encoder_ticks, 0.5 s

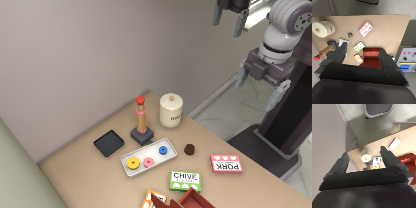R joints 12 -1 15 124 0 42 -12, 329 -246 407, 0 0 -100, 0 100 0, 94. L joints -20 36 7 82 0 55 20, 497 28 373, 0 0 -100, 0 100 0, 94. Torso joints 731. Base. Camera 970 235 783, -40 -57 -72, -83 56 1
2182,2039,2221,3455,2048,2525,1914,94,1819,2461,2126,2985,2048,2669,2276,94,731,0,0,2048

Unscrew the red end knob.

2184,2039,2221,3455,2049,2525,1912,94,1819,2461,2126,2985,2047,2669,2278,94,731,100,6,1914
